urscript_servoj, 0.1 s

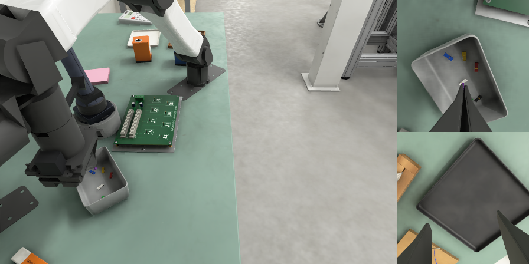R joints 1 25 75 81 92 2, 396 -297 118, -1 -3 -100, 2 100 -3, 75. L joints 76 41 63 77 90 24, 141 -96 62, -1 0 -100, 79 62 0, 1. Camera 497 -204 438, -47 54 -70, 77 64 -2
servoj([0.0227, 0.4293, 1.3126, 1.4056, 1.6055, 0.0394]) # right
rq_move(0) # right
servoj([1.3240, 0.7130, 1.0942, 1.3404, 1.5665, 0.4176]) # left
rq_move(251) # left

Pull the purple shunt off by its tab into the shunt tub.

servoj([1.3240, 0.7341, 1.1213, 1.2942, 1.5665, 0.4106]) # left
rq_move(255) # left
